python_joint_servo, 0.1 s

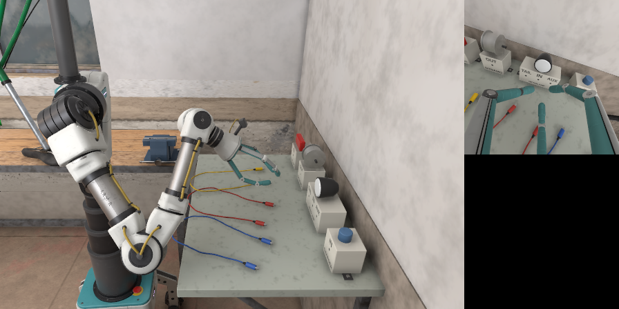R joints 32 30 -14 136 -162 104 -45, 590 -177 171, 81 -5 -59, -18 -97 -18, 35, tips 0 -24 200, 21 12 200, -21 12 200. Torso joints 335. Base. Camera 384 -1026 696, 8 88 -47, 100 -9 1
arm.servo_j([0.564, 0.531, -0.240, 2.378, -2.819, 1.810, -0.782])
arm.gripper.move(0.035)
arm.move_thumb(0.000, -0.024, 0.200)
arm.move_index(0.021, 0.012, 0.200)
arm.move_middle(-0.021, 0.012, 0.200)
torso.move(0.335)
base.move(0.000, 0.000, 0.000)

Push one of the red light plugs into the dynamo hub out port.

arm.servo_j([0.781, 0.569, -0.577, 2.302, -2.875, 1.942, -0.498])
arm.gripper.move(0.015)
arm.move_thumb(0.000, -0.017, 0.198)
arm.move_index(0.013, 0.008, 0.198)
arm.move_middle(-0.014, 0.008, 0.198)
